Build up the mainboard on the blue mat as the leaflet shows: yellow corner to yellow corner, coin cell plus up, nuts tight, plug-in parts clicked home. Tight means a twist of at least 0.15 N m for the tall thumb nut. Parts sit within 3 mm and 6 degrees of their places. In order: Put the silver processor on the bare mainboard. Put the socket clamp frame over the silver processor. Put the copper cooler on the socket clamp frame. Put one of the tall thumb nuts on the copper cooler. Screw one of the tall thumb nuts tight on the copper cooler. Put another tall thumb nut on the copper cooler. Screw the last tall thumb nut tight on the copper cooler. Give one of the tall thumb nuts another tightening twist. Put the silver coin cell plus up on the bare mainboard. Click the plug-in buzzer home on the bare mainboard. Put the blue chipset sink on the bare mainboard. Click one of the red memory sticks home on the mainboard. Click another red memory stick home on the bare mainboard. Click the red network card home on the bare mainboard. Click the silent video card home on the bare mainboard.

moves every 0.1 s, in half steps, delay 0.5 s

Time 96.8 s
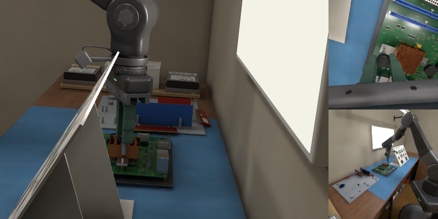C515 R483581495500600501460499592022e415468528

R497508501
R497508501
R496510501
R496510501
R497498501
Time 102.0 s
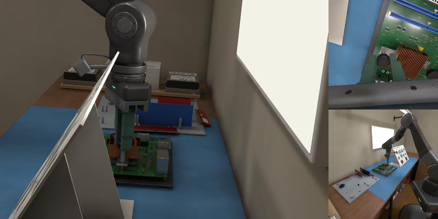C515 R483585495500600500460500592022e417470528

hold
hold
hold
R497498501500506500500
R497498501500542500500
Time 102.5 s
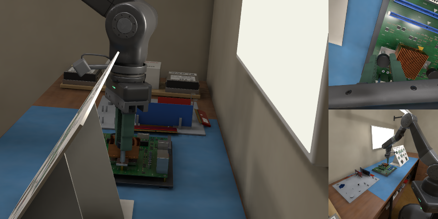C515 R483585495500600501461499592022e417470527

R497498501500576500500
R497498501500558500500
hold
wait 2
R498498499500500500510
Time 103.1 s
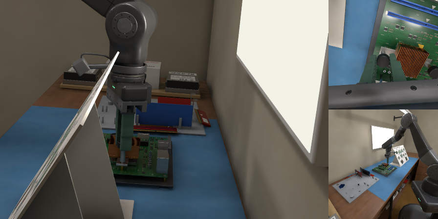C515 R483585495500600501481500598022e417469528

R498498499500500500509
hold
hold
R499498502500476500500
R499498502500432500500
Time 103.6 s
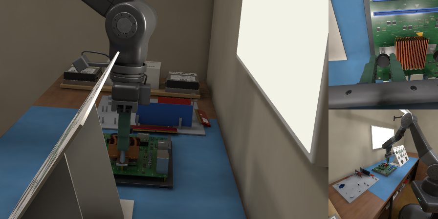C515 R483585495500600500499500600022e417469528

R497500501500402500500
R497500501500394500500
R497498501500394500500
R497498501501392498500
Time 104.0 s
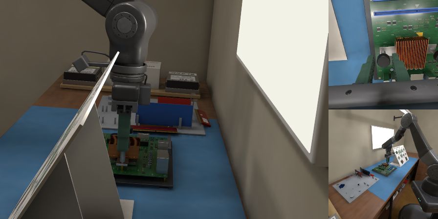C515 R483585495500600500496500600031e417470528

R497498501500392500500
R498498499500392500500
R498498499500392500500
R498498499500394500500
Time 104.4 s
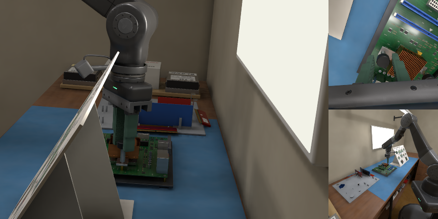C515 R483585495500600500432499573031e417470528

R497498501500394500500
R497498501500392500500
R497498501500392500500
R498498499500392500500
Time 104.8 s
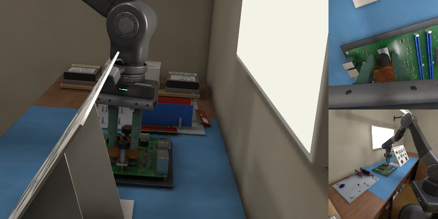C515 R483585495500600500400500501031e417470528

R498498499500394500500
R497498501500394500500
R497498501500392500500
R497498501500392500500
